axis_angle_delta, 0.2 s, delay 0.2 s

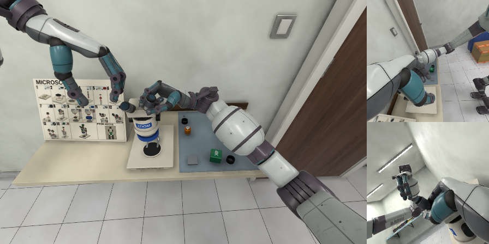R 635 91 1048, -77 63 -5, 54 70 47, 3, tips 23 42 152, 24 73 154, 9 56 79. L 559 183 1143, -24 -5 -97, -33 94 3, 46, tips 21 -25 154, 33 -91 155, 9 -91 154. Base. Head -3 43. Camera 231 -4 1352, 73 -4 -68, -5 -100 0

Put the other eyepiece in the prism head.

right position: 0.2 -0.1 -0.1; rotation: -0.53 0.01 -0.85 0.1; gripper: 0.0; thumb: 0.0 1.3 -0.4; index: 0.1 -0.9 -0.3; middle: 0.0 0.0 0.0
left position: 1.2 -3.3 0.9; rotation: 0.43 -0.26 -0.86 17.4; gripper: 4.6; thumb: 0.0 0.0 0.0; index: 0.0 0.0 0.0
base: 0.0 0.0 0.0
